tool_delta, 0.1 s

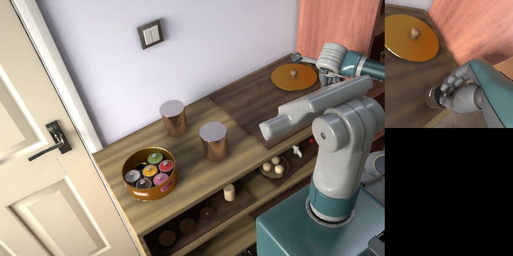R 339 814 970, 0 100 0, 42 0 91, 6, tips 16 36 125, 24 57 126, 6 57 126, -10 40 61, -21 40 55. Base. Camera 900, -10 69 72, 99 14 0

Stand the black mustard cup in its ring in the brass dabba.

R504497449500500500494t500508498i499496499m499495498r500501498l500500499 B500500500
